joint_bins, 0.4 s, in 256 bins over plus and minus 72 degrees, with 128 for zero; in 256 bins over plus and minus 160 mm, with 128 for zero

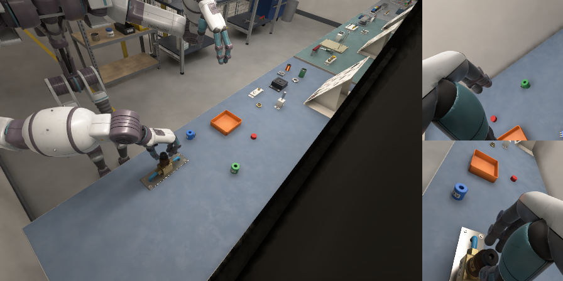R joints 86 25 -73 82 87 -63 -29, 752 66 126, -1 -2 -100, 18 98 -2, 34, tips 22 31 153, 34 85 155, 10 84 154. L joints 71 56 -18 115 61 -105 32, 649 381 424, 0 0 -100, -100 0 0, 119, tips 21 14 152, 30 -130 154, 6 -130 154. Torso joints 520. Camera 1213 -183 804, -43 50 -75, 68 73 9

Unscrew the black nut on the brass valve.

114 127 143 147 69 114 209 72 128 128 128 128 128 128 128 128 128 128 128 128 128 128 128 128 255 128 128 128 128 128 128 128 128 128 128
